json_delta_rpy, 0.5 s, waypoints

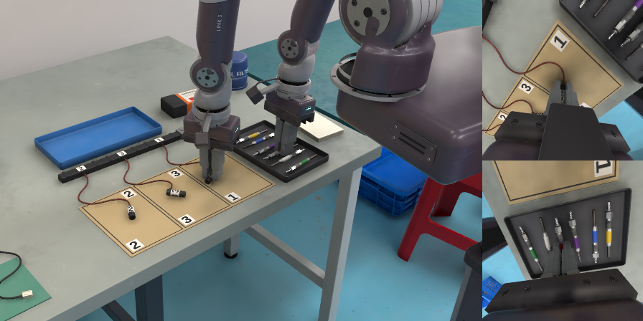R 375 93 17, -2 6 -100, 99 15 -1, 7. L 369 266 17, 4 -6 -100, -78 -62 0, 11. Camera -489 781 686, 70 -47 -54, -54 -84 4

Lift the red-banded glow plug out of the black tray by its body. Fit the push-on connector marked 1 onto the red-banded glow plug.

{"right": {"position": {"x": -5.1, "y": 8.2, "z": 44.2}, "rotation": {"roll": -0.4, "pitch": 2.4, "yaw": -4.4}, "grip": 0.00}, "left": {"position": {"x": 4.0, "y": 0.2, "z": 44.0}, "rotation": {"roll": -1.8, "pitch": 2.2, "yaw": 6.4}, "grip": 0.00}}
